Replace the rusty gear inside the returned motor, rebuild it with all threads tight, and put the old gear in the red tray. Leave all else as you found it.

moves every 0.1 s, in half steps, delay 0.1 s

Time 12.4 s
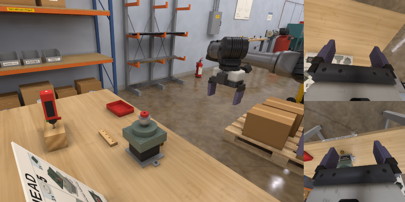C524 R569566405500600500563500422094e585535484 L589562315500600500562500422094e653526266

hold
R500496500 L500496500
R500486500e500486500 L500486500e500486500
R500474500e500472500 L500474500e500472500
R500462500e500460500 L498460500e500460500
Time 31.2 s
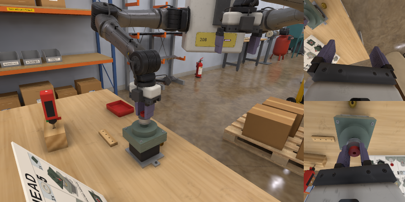C524 R497576387500600500590500456028e453499449 L567523396500600500600500500094e645487415

R500500498500388500500e500500498
R500500498500388500500
R500500498500386500500
R500500498500386502500e501498496
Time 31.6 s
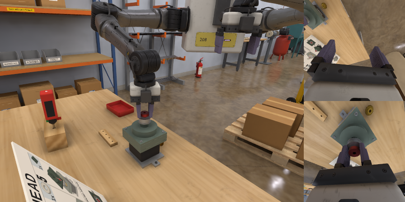C524 R497576387500600500594500534028e452499449 L567523396500600500600500500094e645487415

R502500498500388502500
R502500498500388500500
R500500500500388500500e500498500 Le500502500
R500500500500388500500
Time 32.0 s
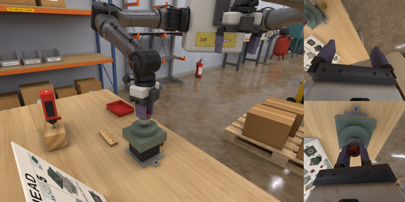C524 R497576387500600500541500591028e453499449 L567523396500600500600500500094e645487415

R502500500500386500500
R502500500500386500500e500500498
R502500500500388500500
R502500500500388500500
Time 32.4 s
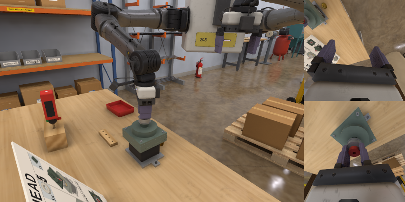C524 R497576387500600500462500593028e453499449 L567522396500600500600500500094e645487415

R502500500500388500500e500498500 Le500502500
R500500500500388500500
R500500500500386500500
R500500500500386500500e500498500 Le500502500
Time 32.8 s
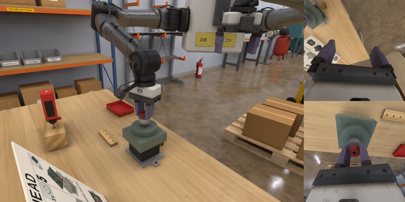C524 R497576387500600500407500537028e453499449 L567523396500600500600500500094e645488415

R500500500500388500500
R502500500500394500500
R502500500500432500500
R500500500500474500500
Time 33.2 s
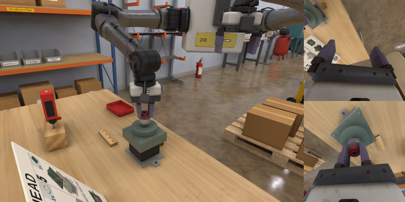C524 R497576387500600500405500470028e453499449 L567523396500600500600500500094e645488415

hold
hold
R500500500500500500510
hold
hold
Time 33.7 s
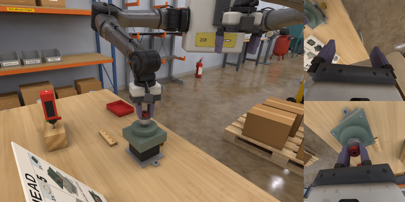C524 R497576387500600500405500468028e453499449 L567523396500600500600500500094e645488415

hold
R500500500500508500500
R500500500500546500500e502494498 Le500502500
R500500500500588500500 Le500496500
